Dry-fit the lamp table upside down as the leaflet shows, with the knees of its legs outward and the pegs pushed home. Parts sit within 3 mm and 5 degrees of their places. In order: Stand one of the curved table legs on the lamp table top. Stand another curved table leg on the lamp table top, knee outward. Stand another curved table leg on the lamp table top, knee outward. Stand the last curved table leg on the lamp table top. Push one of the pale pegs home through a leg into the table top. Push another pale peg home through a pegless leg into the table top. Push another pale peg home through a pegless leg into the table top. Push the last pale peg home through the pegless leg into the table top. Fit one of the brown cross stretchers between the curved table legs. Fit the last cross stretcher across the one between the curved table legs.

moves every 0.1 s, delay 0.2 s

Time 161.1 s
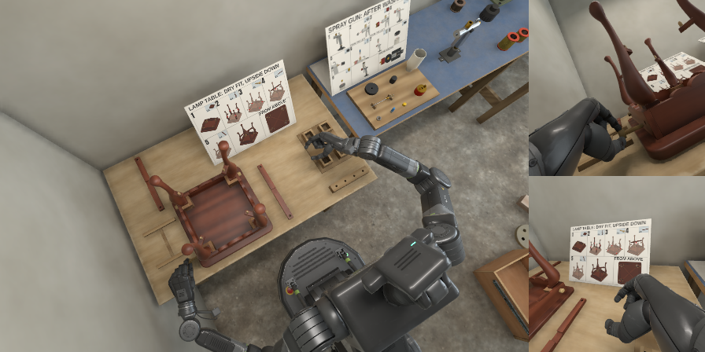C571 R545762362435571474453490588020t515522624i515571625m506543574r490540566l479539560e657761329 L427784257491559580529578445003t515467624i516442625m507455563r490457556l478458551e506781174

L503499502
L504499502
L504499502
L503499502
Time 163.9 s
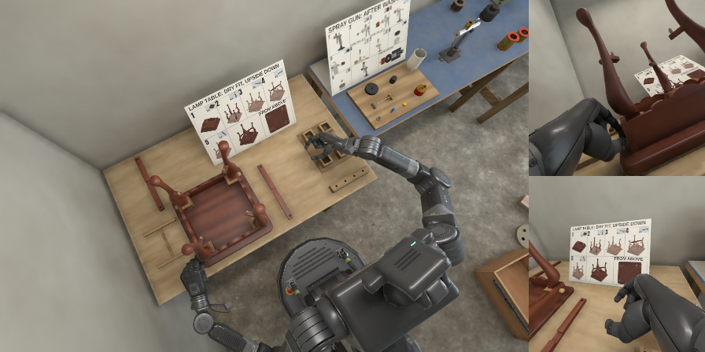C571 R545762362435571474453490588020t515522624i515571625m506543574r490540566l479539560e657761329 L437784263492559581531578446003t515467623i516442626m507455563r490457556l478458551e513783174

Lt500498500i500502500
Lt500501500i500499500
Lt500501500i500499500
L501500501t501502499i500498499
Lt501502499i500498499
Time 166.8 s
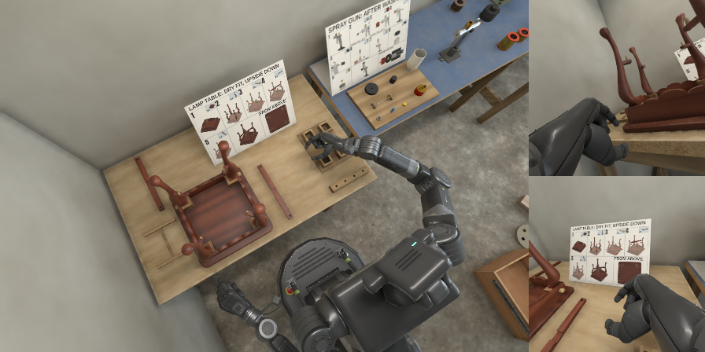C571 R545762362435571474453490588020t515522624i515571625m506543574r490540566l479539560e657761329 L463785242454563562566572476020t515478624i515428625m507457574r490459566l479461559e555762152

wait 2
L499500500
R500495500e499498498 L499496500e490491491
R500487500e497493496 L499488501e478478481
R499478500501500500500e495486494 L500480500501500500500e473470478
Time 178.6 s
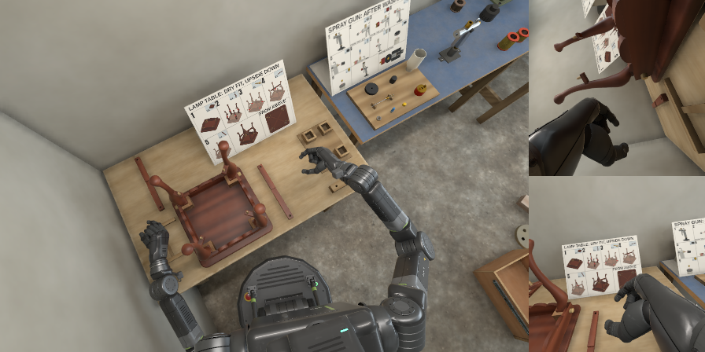C571 R534742342430571497486490598029t515517626i516579627m506543582r490540566l479539560e622744268 L392763287421524556449524417020t515478624i515428625m507457574r490459566l479461559e456768175

Ri505512497m502548516
Rm502527502
hold
hold
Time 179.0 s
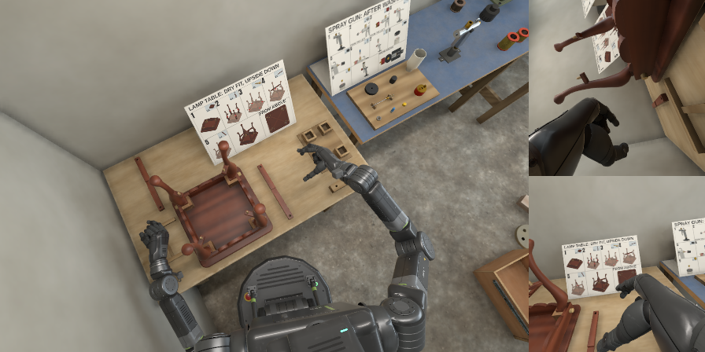C571 R535742342430571497486490598096t515489623i523602625m506599626r490540566l479539560e622744268 L392763287421524556449524417020t515478624i515428625m507457574r490459566l479461559e456768175

R492506499503493498500t500505501i500494501m500493500
R485513499505486496500t500510501i500488501m500488500
R482516499506484496500t499513501i500488500m500488500
R482516498507483496500t499513500i500490500m500488500
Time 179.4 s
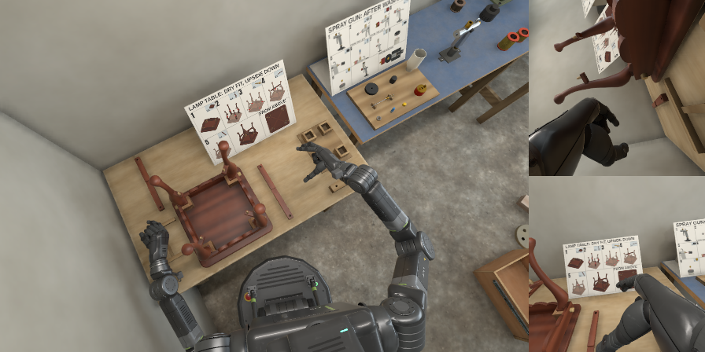C571 R532744341431573494479487597095t516491624i523601626m506601625r490540566l479539560e621744270 L392763286421524556449524417020t515478624i515428625m507457574r490459566l479461559e456768175

R483515498507483496500t500512500i500489500m500488500
R484514499507484496500t500512500i500488500m500488500
R485513499507484496500t500513500i500489500m500488500
R486514498507484496500t500501500i500498500m500499500
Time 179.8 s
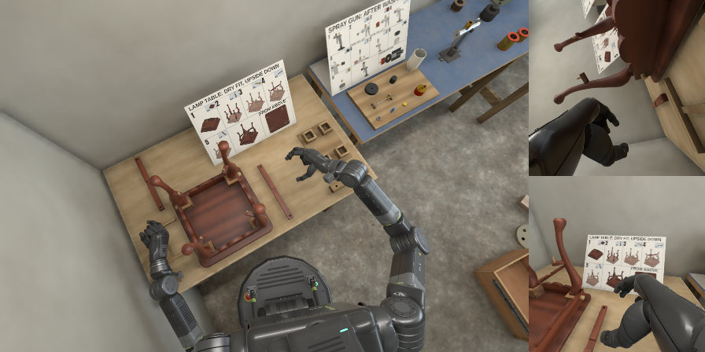C571 R525752340439578485454480587063t515507624i523585626m506585625r490540566l479539560e617744273 L392763287421524556449524417020t515478624i515428625m507457574r490459566l479461559e456768175

R487513498507483496500t500504500i500498500m500498500r500500499l500500499
R488512498507484496500t500499500i500498500m500497500r500500501l500501500
R489511499507484495500t500504500i500495500r500500501l500501500
R490511499508484495500t500504500m500496500l500500501
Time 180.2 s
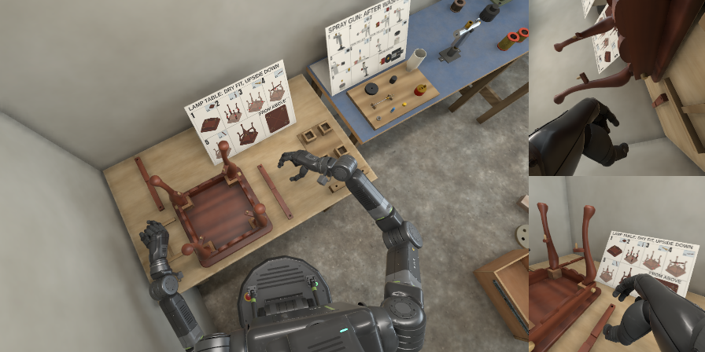C571 R519758339448583479433476570050t515514625i523579626m506579625r490540565l479539559e611743278 L392763287421524556449524417020t515478624i515428625m507457574r490459566l479461559e456768175

R492510499508484495500t500505500r500500499l501500500
R493509498507484495500t501511498i500495499m500495499r500500497l501500498
R494508499508484495500t500501500i500499500m500499500r500500499l501500500
R494508499508484496500m500501500r500500501l500500501
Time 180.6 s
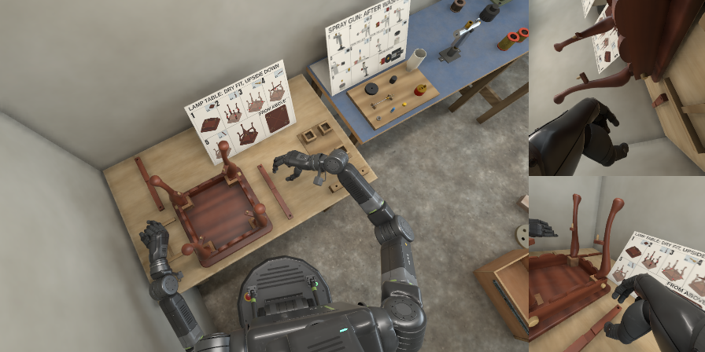C571 R516763339460589478417475549040t515519624i523574626m506574625r490540566l479539560e604741282 L392763287421524556449524417020t515478624i515428625m507457574r490459566l479461559e456768175

R494508499508484496500
R494507499508484495500
R494507499508484495500
R495507499508484496500
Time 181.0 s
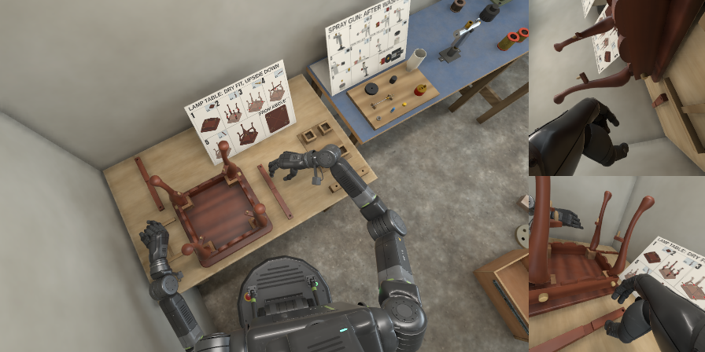C571 R513767338471594480406476525039t515520624i523573626m506574625r490540566l479539560e597739286 L392763287421524556449524417020t515478624i515428625m507457574r490459566l479461559e456768175

R494506499507484496500
R493506499507484495500
R493505500507484495500
R493506500507484496500
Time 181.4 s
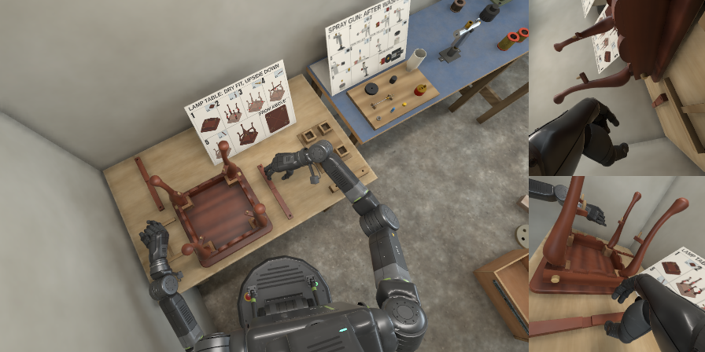C571 R511770338482597485402481499039t515519624i523574626m506574625r490540566l479539560e590735290 L392763287421524556449524417020t515478624i515428625m507457574r490459566l479461559e456768175

R492507500507484496500
R492508500507483495500
R492510500507483495500
R493513499506484496500
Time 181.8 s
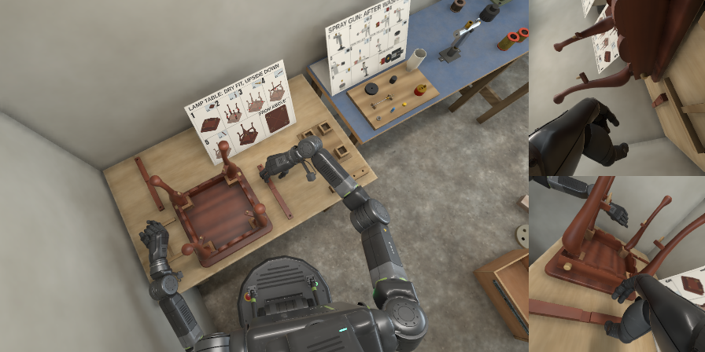C571 R508774338491599492404489473039t515519624i523574626m506574625r490540566l479539560e580731293 L392763287421524556449524417020t515478624i515428625m507457574r490459566l479461559e456768175

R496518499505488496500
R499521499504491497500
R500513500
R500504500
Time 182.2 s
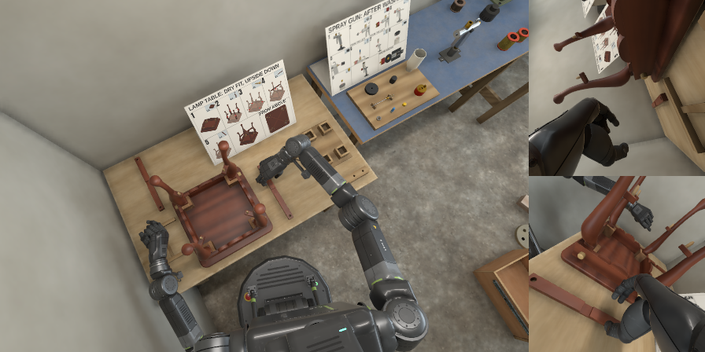C571 R505781338498600499412498453039t515519624i523574626m506574625r490540566l479539560e572728293 L392763287421524556449524417020t515478624i515428625m507457574r490459566l479461559e456768175

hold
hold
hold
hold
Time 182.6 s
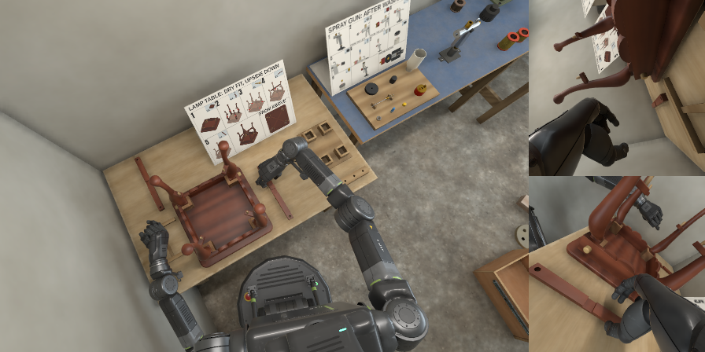C571 R505783338499600500413499451039t515519624i523574626m506574625r490540566l479539560e571728293 L392763287421524556449524417020t515478624i515428625m507457574r490459566l479461559e456768175

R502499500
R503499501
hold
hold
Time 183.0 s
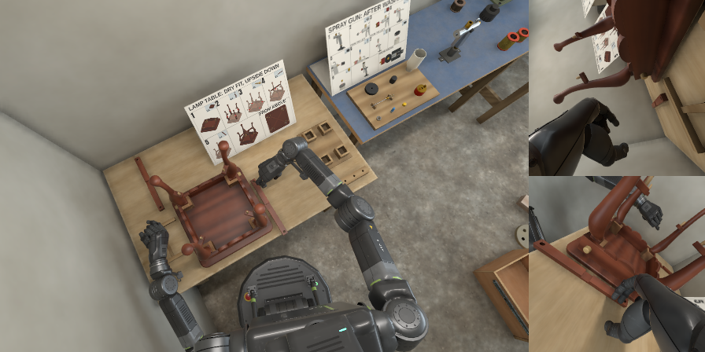C571 R505783338499600500413499451039t515519624i523574626m506574625r490540566l479539560e571729293 L392763287421524556449524417020t515478624i515428625m507457574r490459566l479461559e456768175

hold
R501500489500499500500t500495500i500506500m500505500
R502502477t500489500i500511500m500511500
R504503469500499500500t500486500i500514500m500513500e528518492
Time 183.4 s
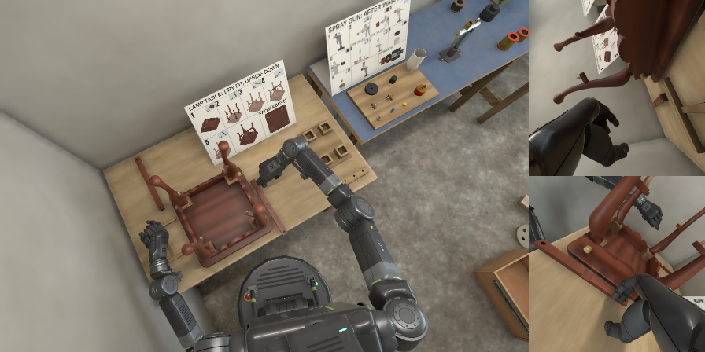C571 R505783338499600500413499451040t515519624i523574626m506574625r490540566l479539560e572730293 L392763287421524556449524417020t515478624i515428625m507457574r490459566l479461559e456768175

R503503469500499500500t500490500
R500506475
R497508484
R497505494
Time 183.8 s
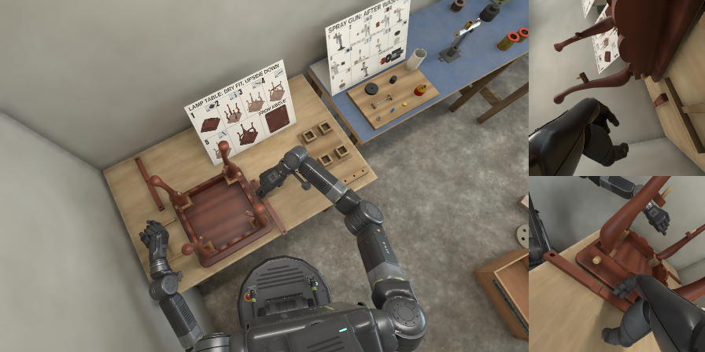C571 R506785326499600501414500449067t515506625i523588626m506588625r490540566l479539560e582737289 L392763287421524556449524417020t515478624i515428625m507457574r490459566l479461559e456768175

hold
hold
hold
hold
